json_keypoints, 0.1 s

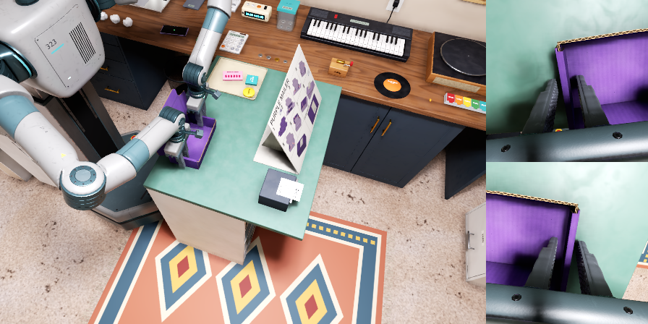R 517 -50 37, 0 0 -100, 16 -99 0, 30. L 484 154 37, -1 -1 -100, 16 -99 0, 30. Base. Camera 982 -525 1101, -21 46 -86, 91 42 1
{"right": {"points": [516.6, -50.3, 157.0, 512.8, -25.6, 37.0, 520.7, -74.9, 37.0]}, "left": {"points": [485.1, 154.7, 157.0, 488.3, 129.4, 37.1, 480.5, 178.8, 36.9]}, "base": [0.0, 0.0, 0.000]}

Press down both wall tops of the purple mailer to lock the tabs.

{"right": {"points": [516.3, -50.3, 206.3, 512.3, -25.8, 86.3, 520.2, -75.1, 86.4]}, "left": {"points": [484.9, 155.3, 205.2, 488.2, 130.1, 85.3, 480.4, 179.5, 85.1]}}
